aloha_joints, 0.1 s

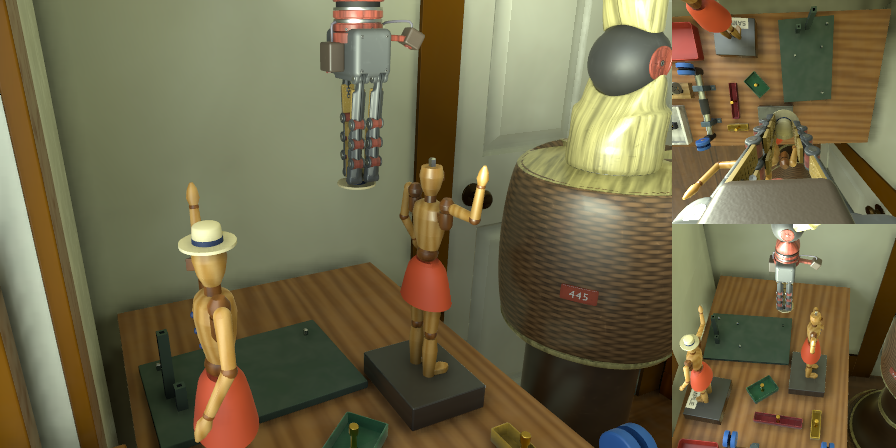R joints 31 5 29 94 0 51 2, 492 -274 379, 1 0 -100, -54 -84 0, 26. Torso joints 362. Base. Camera 1137 104 577, -79 -50 -36, -54 84 -1
[0.539, 0.081, 0.508, 1.643, 0.005, 0.893, 0.029, 0.20, 0.362, 0.000, 0.000, 0.000]

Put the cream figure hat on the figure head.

[0.504, -0.017, 0.486, 1.707, 0.001, 0.962, 0.075, 0.13, 0.362, 0.000, 0.000, 0.000]
